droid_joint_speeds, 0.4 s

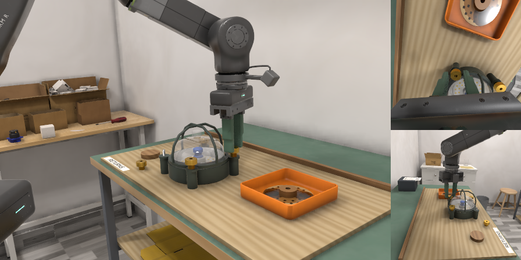R joints -20 48 70 0 62 48, 629 136 78, 0 0 -100, -47 -88 0, 31. Torso joints 413. Camera 616 -608 298, -9 97 -24, 100 8 -5

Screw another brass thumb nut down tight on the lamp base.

[0.00, -0.03, -0.02, -0.01, 0.06, -1.53, 0.71, 0.000]
